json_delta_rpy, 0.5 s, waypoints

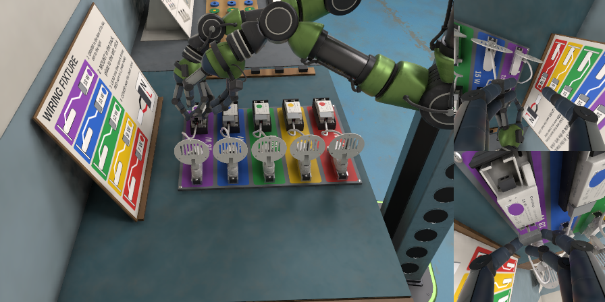R 569 44 73, -14 59 -79, -98 2 19, 13, tips 0 -18 145, 12 25 146, -12 0 139. L 503 189 225, 42 5 -91, 83 39 40, 40, tips 0 29 145, 12 -28 146, -12 -28 147. Base. Camera 339 898 764, 12 -72 -69, -99 -14 -3

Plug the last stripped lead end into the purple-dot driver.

{"right": {"position": {"x": 1.1, "y": -2.8, "z": -6.8}, "rotation": {"roll": -0.5, "pitch": 0.2, "yaw": -0.5}, "grip": 0.00, "thumb": {"thumb_x": 0.0, "thumb_y": 15.4, "thumb_z": -6.1}, "index": {"index_x": 0.0, "index_y": -29.0, "index_z": -11.1}, "middle": {"middle_x": 0.0, "middle_y": -0.2, "middle_z": -0.4}}, "left": {"position": {"x": -0.1, "y": 0.1, "z": 0.0}, "thumb": {"thumb_x": 0.0, "thumb_y": 0.7, "thumb_z": -0.3}, "index": {"index_x": 0.0, "index_y": -0.1, "index_z": -0.1}, "middle": {"middle_x": 0.0, "middle_y": -0.1, "middle_z": -0.1}}, "base": {"forward": 0.0, "left": -0.1, "turn_left": 0.0}}
